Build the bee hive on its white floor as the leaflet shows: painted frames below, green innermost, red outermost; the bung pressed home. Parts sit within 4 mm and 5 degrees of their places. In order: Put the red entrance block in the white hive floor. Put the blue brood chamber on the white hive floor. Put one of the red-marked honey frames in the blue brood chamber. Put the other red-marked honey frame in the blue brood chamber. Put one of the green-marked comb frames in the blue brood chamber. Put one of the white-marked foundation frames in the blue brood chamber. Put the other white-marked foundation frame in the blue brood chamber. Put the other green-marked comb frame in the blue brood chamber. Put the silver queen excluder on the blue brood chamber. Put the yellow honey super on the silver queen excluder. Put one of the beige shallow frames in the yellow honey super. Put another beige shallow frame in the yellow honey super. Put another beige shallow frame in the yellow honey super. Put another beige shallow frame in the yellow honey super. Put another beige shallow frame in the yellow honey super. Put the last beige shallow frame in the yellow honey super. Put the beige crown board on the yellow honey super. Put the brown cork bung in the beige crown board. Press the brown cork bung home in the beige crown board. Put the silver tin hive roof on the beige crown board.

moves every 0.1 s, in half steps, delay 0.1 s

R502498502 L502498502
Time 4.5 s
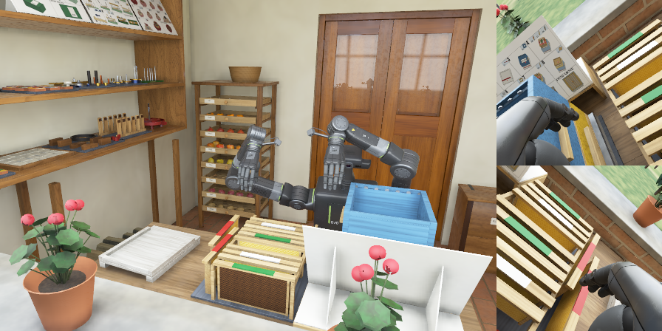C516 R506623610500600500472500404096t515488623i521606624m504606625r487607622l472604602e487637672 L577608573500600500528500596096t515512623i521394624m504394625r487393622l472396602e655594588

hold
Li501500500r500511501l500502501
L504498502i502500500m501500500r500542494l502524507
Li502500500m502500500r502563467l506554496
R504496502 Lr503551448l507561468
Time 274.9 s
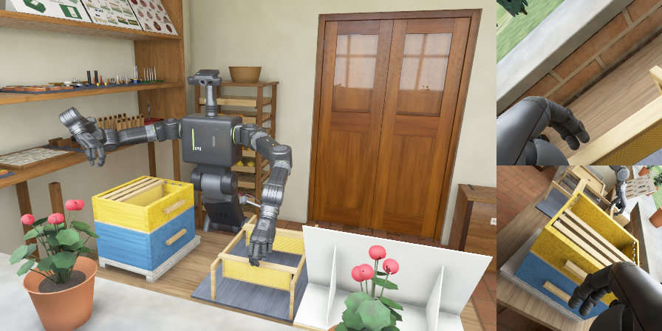C516 R335607625500600499590500457027t515525624i524568626m506568626r490540566l479539560e323596697 L509658513498600495534505594027t514475624i523432626m507432625r490460566l478461559e535596613

hold
hold
hold
Lt501497500i500504500m500503500
Lt501495500i500507500m500505500
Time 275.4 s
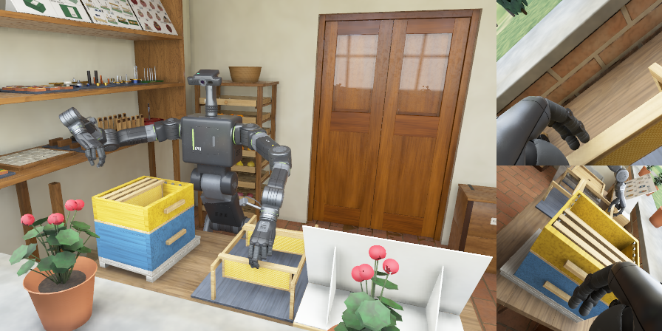C516 R335607625500600499590500457027t515525624i524568626m506568626r490540566l479539560e323596697 L509658513498600495534505594026t515474624i523432626m507433625r490460566l478461559e534596612

Lm500505500
Lt500496500i500507499m500505500
Lt500501500i500502499m500505500
Lt501490497i499506498m499504498r500500499
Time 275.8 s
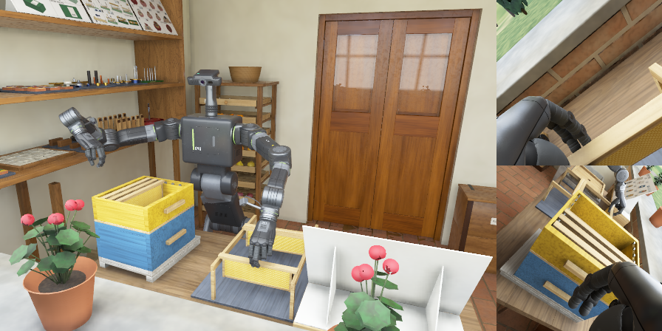C516 R335607625500600499590500457027t515525624i524568626m506568626r490540566l479539560e323596697 L509658513498600495534505594019t515472625i524438626m507438626r490460566l478461559e534596612

Lt502478493i498510497m499507496r500500497l501500497
Lt503469488i498514495m499511494
Lt503472489r500500497
Lt503472489i498516494m499513494r500500497l501500498
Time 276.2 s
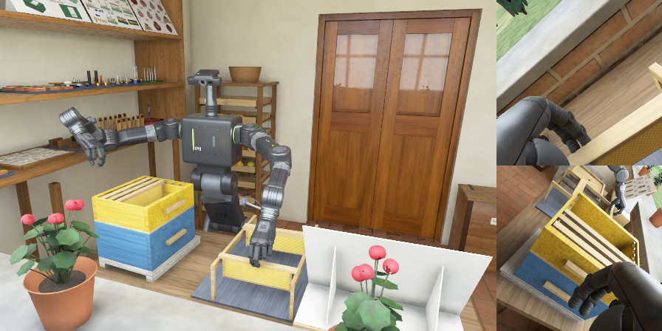C516 R335607625500600499590500457027t515525624i524568626m506568626r490540566l479539560e323596697 L509658513498600495534505594016t515470624i524439626m506438625r490460563l479461557e534596612

Ll500500498
Lr500500497l500500498
Lr500500497l500500498
hold
L500496504r500499498l500499498
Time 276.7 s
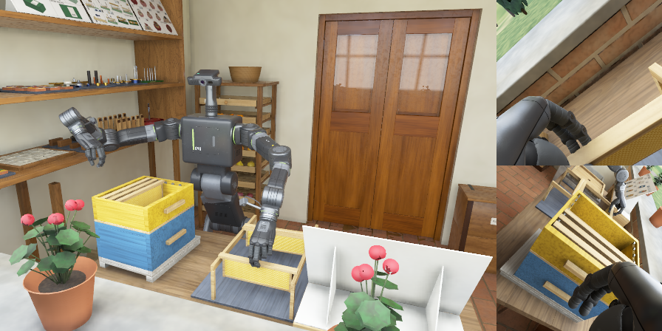C516 R335607625500600499590500457027t515525624i524568626m506568626r490540566l479539560e323596697 L509658513498600495534505594016t515470624i524439626m506438625r491460559l479461554e534596612

L500492504
L500476502
L500456502r499499499l500499499
L498432502
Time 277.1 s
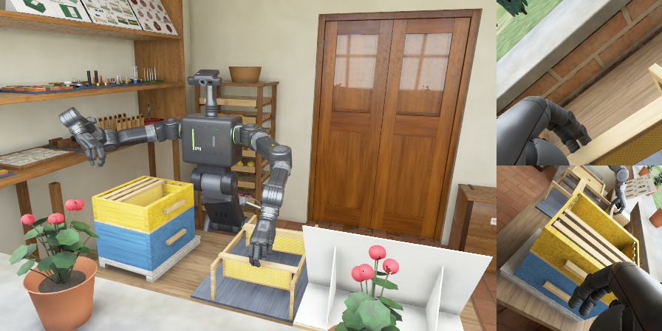C516 R335607625500600499590500457027t515525624i524568626m506568626r490540566l479539560e323596697 L509656513498600495534505594016t515470624i524439626m506438625r491459557l479460552e535594613

L498408504
L495392507500502500500r500499499l500499499
Re502502498 L485388514500506500500e508448503
L468396524502514500500e507450505
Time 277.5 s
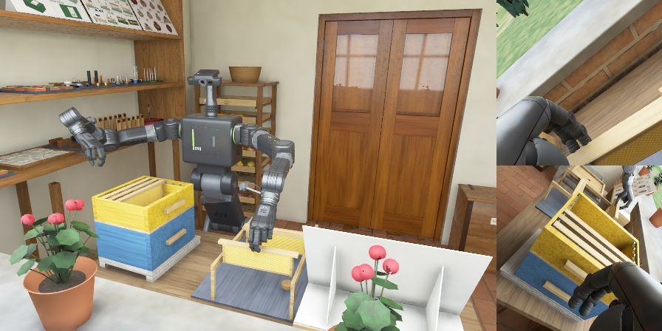C516 R335607625500600499590500457027t515525624i524568626m506568626r490540566l479539560e323596697 L508639513498600495535505593016t515470624i524439626m506438625r490458556l478458551e538586614

L452404536502522500500e506456503
Re500496498 L433416546500530500500e507466507
L424424555500534500500
L418426559500536502500
